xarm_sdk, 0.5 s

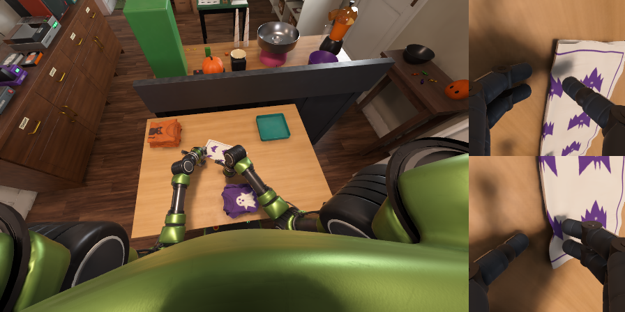R 426 -41 33, 43 -9 -90, 77 -49 42, 33, tips 0 -27 145, 12 23 147, -12 23 147. L 512 110 33, 33 -18 -93, 81 -45 38, 30, tips 0 24 146, 12 -23 147, -12 -23 146. Base. Camera 94 -9 862, 43 -6 -90, -15 -99 0
right.set_servo_cartesian([426.3, -41.4, 33.3, 155.2, -8.0, 61.3])
right.set_gripper_position(220)
right.move_thumb(0.0, -27.0, 145.5)
right.move_index(11.5, 22.7, 146.9)
right.move_middle(-11.5, 22.8, 146.9)
left.set_servo_cartesian([511.9, 109.5, 33.3, 158.0, -0.4, 61.1])
left.set_gripper_position(201)
left.move_thumb(0.0, 24.1, 146.0)
left.move_index(11.5, -22.7, 146.8)
left.move_middle(-11.5, -22.8, 146.5)
base.move(0.0, 0.0, 0.0)

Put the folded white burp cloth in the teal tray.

right.set_servo_cartesian([423.3, -47.0, 67.9, 163.1, -12.7, 45.9])
right.set_gripper_position(234)
right.move_thumb(0.0, -26.8, 145.4)
right.move_index(11.5, 25.8, 146.9)
right.move_middle(-11.5, 25.0, 146.9)
left.set_servo_cartesian([501.4, 120.7, 65.0, 161.5, -4.6, 48.0])
left.set_gripper_position(235)
left.move_thumb(0.0, 25.9, 146.0)
left.move_index(11.5, -25.8, 146.9)
left.move_middle(-11.5, -24.7, 146.4)
base.move(0.1, 0.0, 0.0)
